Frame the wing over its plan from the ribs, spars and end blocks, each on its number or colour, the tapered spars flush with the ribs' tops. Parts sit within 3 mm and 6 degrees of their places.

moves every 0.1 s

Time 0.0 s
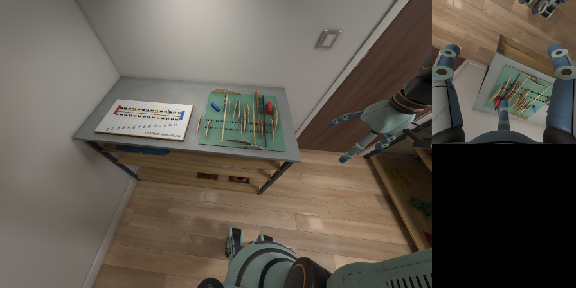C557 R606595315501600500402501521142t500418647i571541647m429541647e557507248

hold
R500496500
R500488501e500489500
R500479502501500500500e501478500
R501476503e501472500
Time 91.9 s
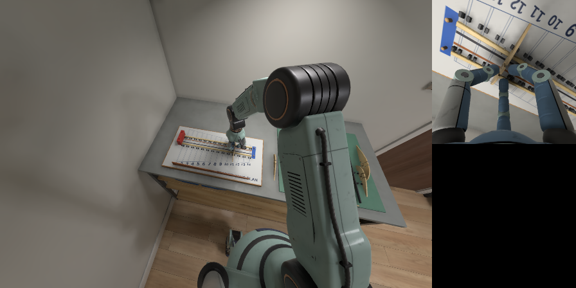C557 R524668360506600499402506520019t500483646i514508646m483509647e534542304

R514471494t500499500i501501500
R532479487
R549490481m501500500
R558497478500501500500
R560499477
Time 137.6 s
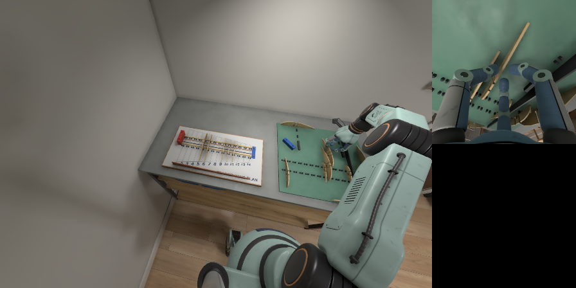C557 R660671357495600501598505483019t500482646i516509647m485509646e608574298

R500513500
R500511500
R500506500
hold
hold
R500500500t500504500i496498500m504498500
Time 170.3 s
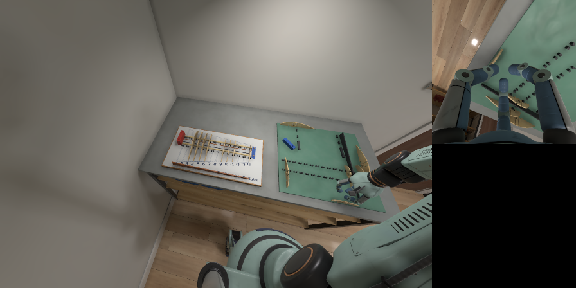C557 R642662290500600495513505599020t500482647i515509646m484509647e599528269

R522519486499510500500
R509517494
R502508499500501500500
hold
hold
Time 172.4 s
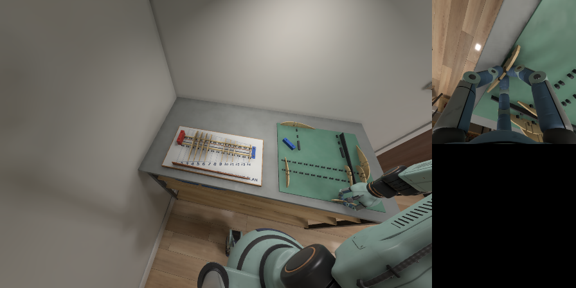C557 R648676286499600495522505597007t500490648i510507647m490506648e609539271

Rm500499499
Rt500509496i493495496m508494495
Rt500516493i488492492m514491492
Rt500520490i484489487m518488487
Rm515488489
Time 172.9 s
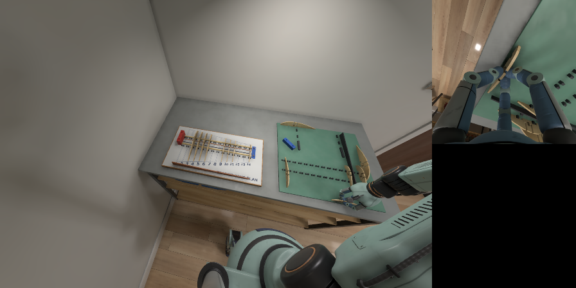C557 R648677286499600495522505597001t500491647i506506646m495506646e609539271

Rt500517491i484489488m516488488
Ri485489489
hold
hold
R500489500
R500478500
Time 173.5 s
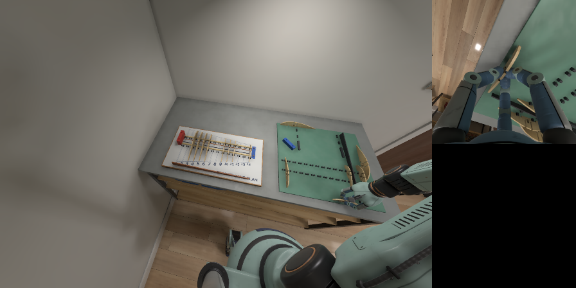C557 R648673286499600495522505597001t500491647i506506645m495506646e608537270

R497469502500501500500
R491467506500504500500
R474473516500511500500
R458484526500517500500
R448493533500521500500
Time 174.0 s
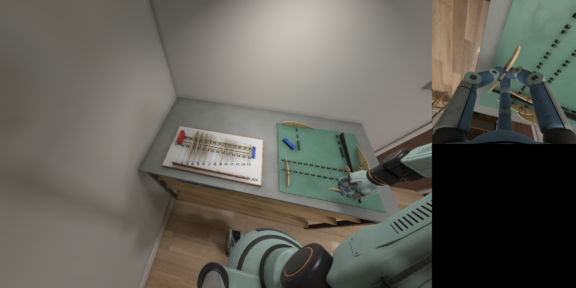C557 R635660295499600495540505592000t500491647i506506645m495506646e596527270

R445498535500523501500
R444500535500523501500
R444500535500523501500
R445501535500523501500
R445501535501523501500
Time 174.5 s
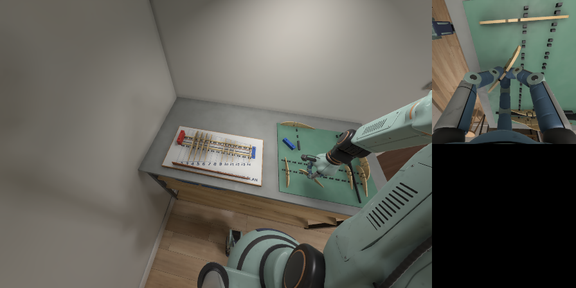C557 R605660314497600496575505566000t500491647i506506645m495506646e581524279

R444500535501523501500
R445500534500523501500
R445500535500523501500
R445501535501523500500
R445501536501523500500
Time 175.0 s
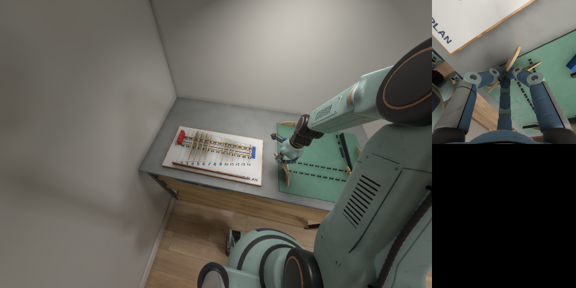C557 R575660333496600498596504528000t500491647i506506645m495506646e566525287

R445501535501523501500
R444500536501523501500
R445501535501522501500
R448505532500521501500
R455509528500519501500
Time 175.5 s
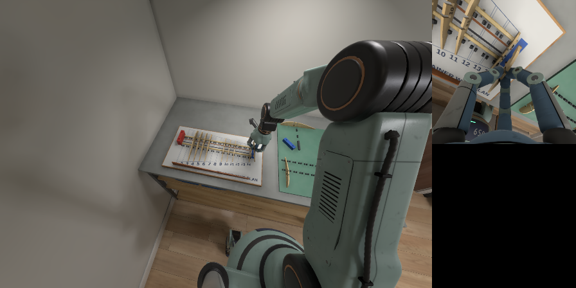C557 R546661352495600500599504488000t500491647i506506645m495506646e551531296

R471513519501513500500
R485516510501506500500
R494512504501502501500
hold
R500501501t500517490i486489490m516487488
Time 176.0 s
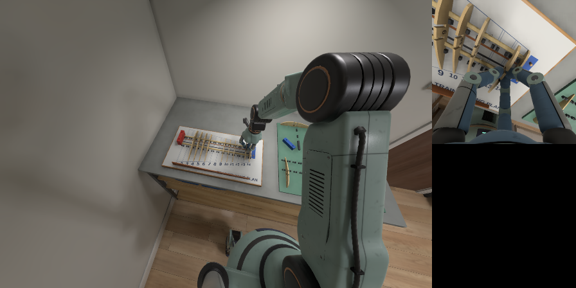C557 R540667356495600501598505479000t500491647i506506645m495506646e546536301

R500500500500500500500
hold
hold
R500507501
R499514501500501501500
R499514501
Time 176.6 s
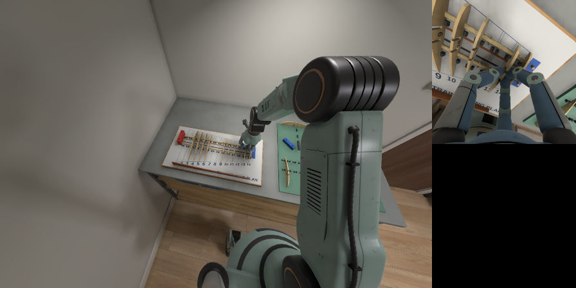C557 R540670356494600501597506478001t500491647i506506646m495506646e546538303

R500509500
R500507500
R500507500
R500506500
R500504500
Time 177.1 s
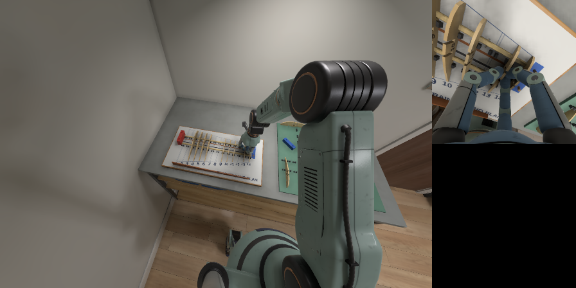C557 R540674357494600501597506478001t500491647i506506646m495506646e546541305

hold
hold
hold
Rt500509495i493494495m508493494
Rt500499500i499500500m501500500
Rt500498500i502501500m498501500
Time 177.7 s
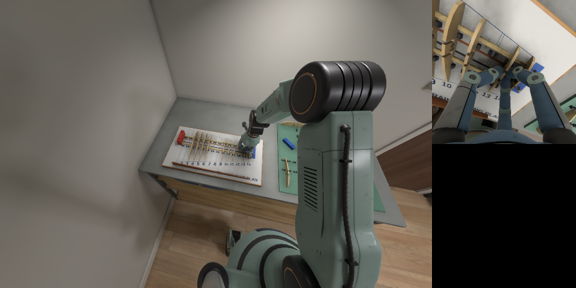C557 R540674357494600501597506478003t500490647i507507646m494506646e546541305

Rt500496500i503502500m496502500
Rt500493499i506502500m494503500
Rt500493499m493502500
Rt500496500i505501501m495501501
Rm497500501
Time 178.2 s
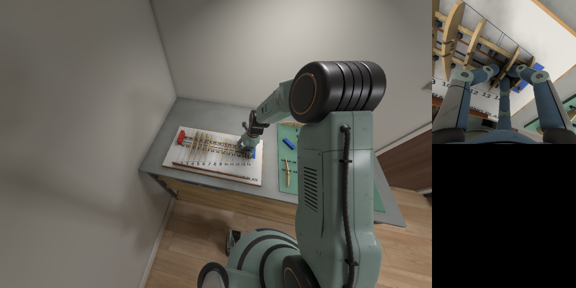C557 R540674357494600501597506478016t500482647i512508646m486509646e546541305

Rt500501500i504500501
Rm499500500
Ri505501501
hold
Ri505501502
R501494500i505501502
R501483500
R509474500499495500500t500499500m499500500
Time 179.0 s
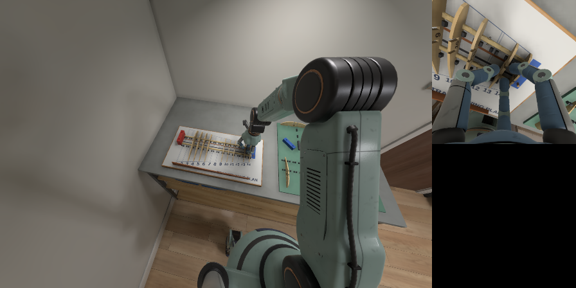C557 R540669356494600501598506479020t500483647i517509647m486509646e547539303

R523469499498487500500i499500500
R540475499497478500500i498500499
R554488498496471500500
R561497498496467500500
R562500498496466499500
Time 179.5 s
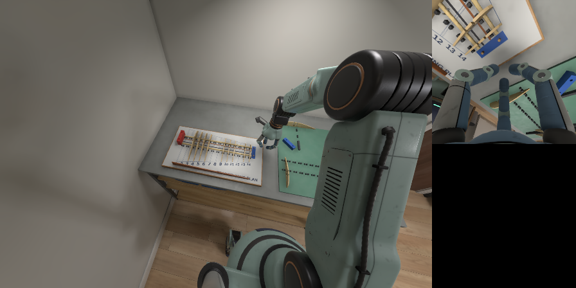C557 R566661355496600493596506526020t500482647i516509646m485509646e558535300

R562500497496466498500
R562500497497465498500
R562500497497465497500
R561501497497466496500
R562501497498466496500
